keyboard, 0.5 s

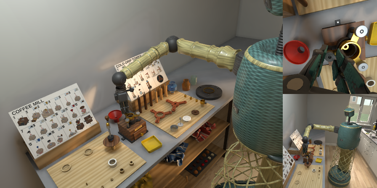R -198 796 1119, 0 100 1, 25 1 -97, 23. Base. Camera 968, -6 52 85, 99 11 0

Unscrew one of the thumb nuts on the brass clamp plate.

> s1 e6 z15
